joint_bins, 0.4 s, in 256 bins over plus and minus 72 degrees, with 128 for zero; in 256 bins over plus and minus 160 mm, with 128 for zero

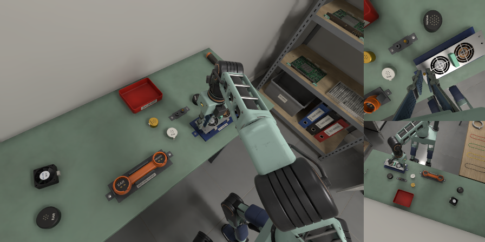R joints -38 44 -72 98 -136 -71 -24, 514 -92 56, 1 0 -100, -36 -93 0, 13. Torso joints 254. Base. Camera 366 335 722, 27 -47 -84, -71 -68 15

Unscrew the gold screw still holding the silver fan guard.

125 137 119 128 137 122 179 0 128 128 128 128
